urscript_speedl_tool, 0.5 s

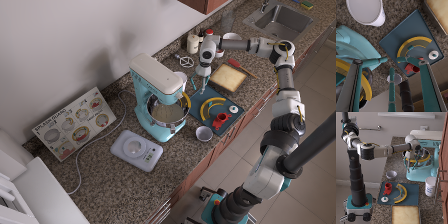R 183 1082 895, -5 100 -5, 92 3 -39, 33, tips 0 -23 199, 19 11 200, -20 11 199. Base. Camera 1296, 0 83 56, 100 0 0

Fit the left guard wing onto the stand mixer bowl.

speedl(in_tool([0.075, 0.088, 0.123, -0.53, 0.40, -0.09]), a=5)
rq_move(208)
set_thumb([0.000, 0.000, 0.000])
set_index([0.000, 0.000, 0.000])
set_middle([0.000, 0.000, 0.000])
set_base([0.000, 0.000, 0.000])
